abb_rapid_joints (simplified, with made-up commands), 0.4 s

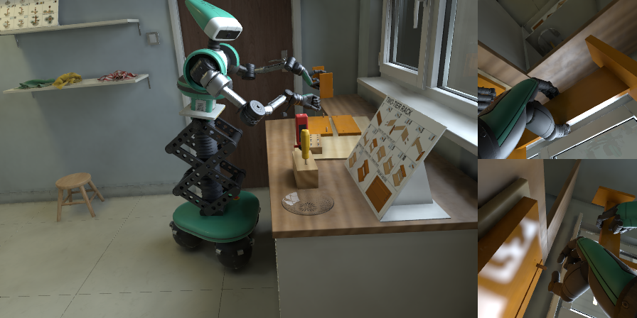R joints 56 9 -71 86 -11 -45 -13, 609 131 808, 89 -16 -43, 18 98 0, 8, tips 18 31 106, 18 64 108, 6 43 74, -10 40 66, -22 39 60. L joints 48 63 -37 114 30 -65 -128, 635 338 944, 99 15 1, -1 -1 100, 54, tips 15 -12 124, 24 -81 125, 7 -81 126, -10 -43 56, -22 -42 51. Torso joints 187. Base. Camera 501 -1820 1291, -18 92 -36, 98 16 -9
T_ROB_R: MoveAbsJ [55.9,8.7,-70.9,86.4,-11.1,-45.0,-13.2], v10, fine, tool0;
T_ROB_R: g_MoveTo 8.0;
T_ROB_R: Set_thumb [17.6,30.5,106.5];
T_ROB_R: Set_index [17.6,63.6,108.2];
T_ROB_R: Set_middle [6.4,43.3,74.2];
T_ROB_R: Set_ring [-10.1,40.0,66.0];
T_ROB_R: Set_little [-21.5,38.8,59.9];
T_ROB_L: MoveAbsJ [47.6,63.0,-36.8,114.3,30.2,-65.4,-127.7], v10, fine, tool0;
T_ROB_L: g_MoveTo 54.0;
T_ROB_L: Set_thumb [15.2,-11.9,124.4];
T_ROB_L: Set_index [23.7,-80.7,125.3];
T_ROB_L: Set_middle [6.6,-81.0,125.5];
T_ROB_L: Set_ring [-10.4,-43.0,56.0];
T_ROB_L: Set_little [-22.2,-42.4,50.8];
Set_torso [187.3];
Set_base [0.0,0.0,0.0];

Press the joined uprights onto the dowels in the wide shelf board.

T_ROB_R: MoveAbsJ [56.3,16.3,-65.2,101.6,-0.8,-51.9,-14.2], v200, fine, tool0;
T_ROB_R: g_MoveTo 7.8;
T_ROB_R: Set_thumb [17.7,29.9,106.6];
T_ROB_R: Set_index [17.9,63.5,107.6];
T_ROB_R: Set_middle [6.3,43.4,74.4];
T_ROB_R: Set_ring [-10.2,40.0,66.1];
T_ROB_R: Set_little [-21.3,38.9,60.0];
T_ROB_L: MoveAbsJ [47.7,62.9,-36.8,114.4,30.2,-65.6,-127.8], v10, fine, tool0;
T_ROB_L: g_MoveTo 39.0;
T_ROB_L: Set_thumb [16.8,-40.7,118.6];
T_ROB_L: Set_index [22.6,-63.1,122.5];
T_ROB_L: Set_middle [5.8,-64.4,120.9];
T_ROB_L: Set_ring [-10.7,-42.5,55.9];
T_ROB_L: Set_little [-21.7,-41.9,51.1];
Set_base [0.1,0.0,0.0];
